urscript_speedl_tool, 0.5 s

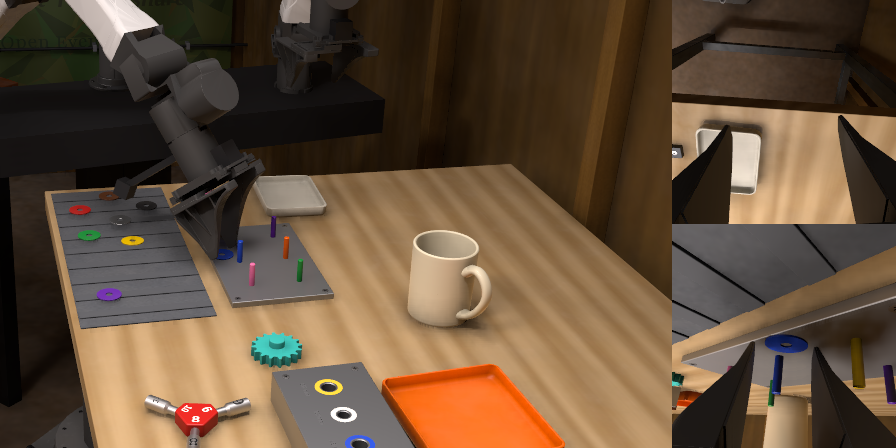R -108 652 1317, 54 79 -29, 46 2 89, 41. L -1 530 1681, 1 100 0, 88 -1 47, 75. Camera 1493, 3 42 91, 100 -7 0

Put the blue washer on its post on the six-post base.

speedl(in_tool([0.000, 0.002, 0.001, -0.02, 0.00, 0.01]), a=5) # right
rq_move(151) # right
speedl(in_tool([0.000, 0.000, 0.000, 0.00, 0.00, 0.00]), a=5) # left
rq_move(0) # left
